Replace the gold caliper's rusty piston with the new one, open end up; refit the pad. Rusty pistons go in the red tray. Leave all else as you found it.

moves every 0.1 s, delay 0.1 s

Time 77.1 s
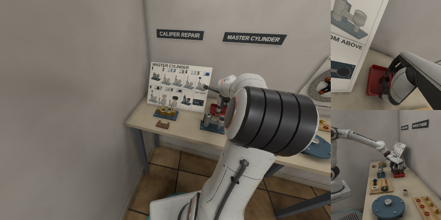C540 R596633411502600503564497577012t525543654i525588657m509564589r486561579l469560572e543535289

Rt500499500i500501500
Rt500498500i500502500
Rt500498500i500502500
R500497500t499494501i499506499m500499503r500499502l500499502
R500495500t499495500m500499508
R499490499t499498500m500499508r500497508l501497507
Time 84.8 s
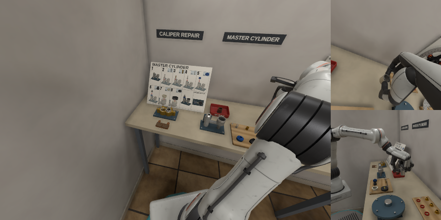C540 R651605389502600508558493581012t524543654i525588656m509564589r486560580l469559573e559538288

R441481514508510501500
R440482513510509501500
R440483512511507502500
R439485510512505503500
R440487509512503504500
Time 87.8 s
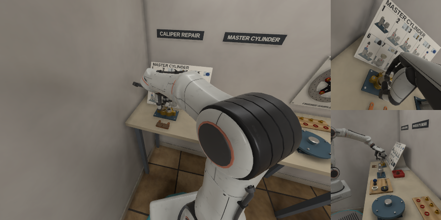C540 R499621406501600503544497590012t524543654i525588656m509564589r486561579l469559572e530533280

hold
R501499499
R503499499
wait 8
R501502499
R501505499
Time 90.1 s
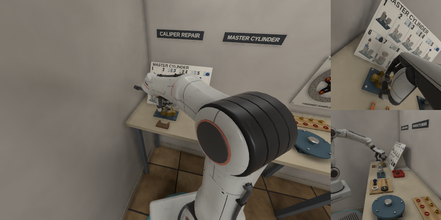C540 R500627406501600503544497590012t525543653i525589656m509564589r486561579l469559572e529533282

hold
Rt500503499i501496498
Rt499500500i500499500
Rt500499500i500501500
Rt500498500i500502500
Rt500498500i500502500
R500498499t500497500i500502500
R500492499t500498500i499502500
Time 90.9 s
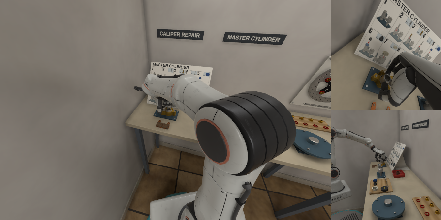C540 R500627406501600503544497590016t524541653i525592657m509564589r486561579l469559572e529533282

R501486499t500499500
R501485499i500501500m500499503r500499502l500499502
R501489499t500500501m500499508l500499504
R501493499m500497511r500497509l500498504
Rm500498510r500498506l501498508
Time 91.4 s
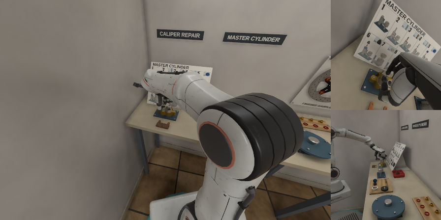C540 R500622406501600503544497590018t524539654i524593657m509563594r486560582l468558575e530533280

Rm500500508l501499505
R500500500r500500503l500501504
Rt500503500i500497500m500501503r500499507l501499504
Rt500508500i501491500
Rt500512500i501489500
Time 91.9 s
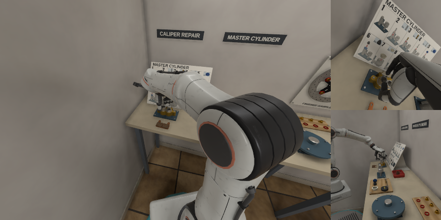C540 R500621406501600503544497590015t524541654i524592657m509562605r486557592l469556583e530533280

Ri500495500
Rt500498500
Rt500496499i500497498m500500499r500500499l500500499
Rt500497500i500497500m500500501r500501500l501500500
Rt500504500
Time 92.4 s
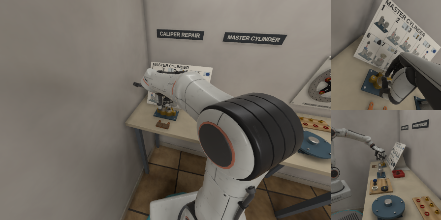C540 R500621406501600503544497590005t524546654i525583656m509562604r486557594l470555584e530533280

Rt500501500i500500501
Rt501504499i501496498m500500498r500500498l500500499
R501500499t500501500i500499499m499500500r500499500l499500500
R501504499i500498499l499500500
R501508499t500503499i500497499m500500498r500500498l500500498
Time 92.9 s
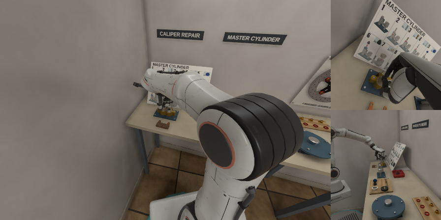C540 R500622406501600503544497590000t525550654i526581656m509562605r486557593l469555584e530533280

R501511500t501506497i501494497m500500495r500500496l501501496
R501512500t500500501i500500501m500500501r500500501l501500501
R501513499t500501501i500500501m500500501r500501501l501500501
R501512499t500502500i500499500m500501497r500501497l500501497
Rt500502500i500499500m500500495r500500496l501501496
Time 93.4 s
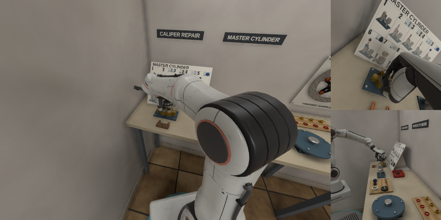C540 R500626406501600504544496590000t525554652i527577654m509561603r486557593l470556583e529533281

R501508499t500500501i499501501m500500495r499500496l501501496
Rt500498502i499503502m500500496r499500496l500501497
R501507498499500499500
Rt500497503i499504503m500501499r500502498l500500499
Rm500500502r500501501l501499501
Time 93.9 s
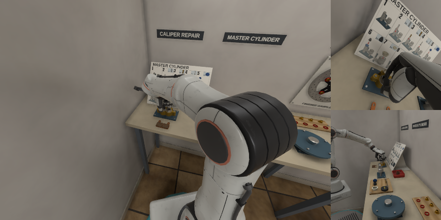C540 R500627406501600504544496590000t525556651i527577653m509562596r486558586l469557577e529533282

R501506499t500496503i499504503r500501502l501499502
R501501499t499491503i498509503m500500503r500500503l500500502
R501494499t499484504i497517503m500500503r500499504l501498504
R501487499t499481503i497521502m500500503r500499506l501499506
R500481497t499486501i498515501m500500503r500499504l501498504
R499482490500498500500t500491500m499500505r500500503l500500502
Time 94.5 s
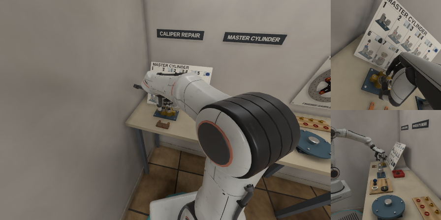C540 R500622405502600503544497590022t523537655i524598656m509562601r486557593l470555584e530533280

R498487482500497500500t500496500i500502500
R497493469500495500500m500500503
R496498458500493500500
R496501456500493500500
R496504459499493501500
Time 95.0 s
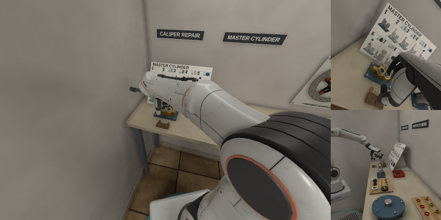C540 R498619391502600504536495593027t523533655i524600656m509562605r486557594l470555584e535532268

R497514471498495501500
R498523482499497500500
R499523492
R500516498
R501509500
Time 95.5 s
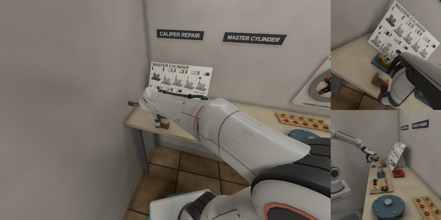C540 R497627380501600504530496595027t523533655i524600656m509562605r486557594l470555584e541533259

R501504500
hold
hold
hold
R500505499
R500511499
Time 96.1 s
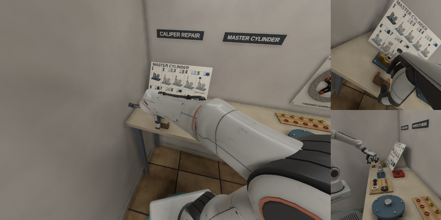C540 R497629380501600504530496595027t523533655i524600656m509562605r486557594l470555584e540532260

R500517499500501500500
R500519500
R501516500
R501510499
R501505499
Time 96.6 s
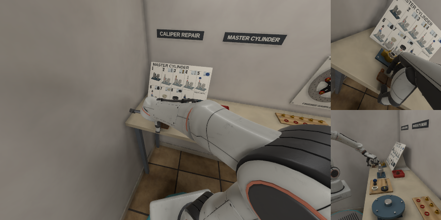C540 R497638379501600503531496595027t523533655i524600656m509562605r486557594l470555584e539532263

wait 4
R500500500
R500500501
hold
hold
hold
Rt501507500i500495500
hold
